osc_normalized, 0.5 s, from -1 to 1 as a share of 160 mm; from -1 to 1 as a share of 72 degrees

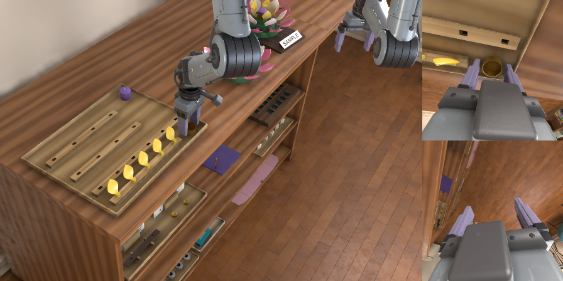R 273 -296 176, 0 0 -100, 0 -100 0, 94. L 75 280 29, 0 0 -100, 77 -64 0, 55. Base. Camera -1084 437 1071, 71 -14 -69, -14 -99 6

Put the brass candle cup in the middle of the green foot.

[0.000, 0.000, 0.000, 0.000, 0.000, 0.000, -1.00, 0.000, 0.000, -0.009, 0.000, 0.000, 0.000, 0.29, 0.000, 0.000, 0.000]
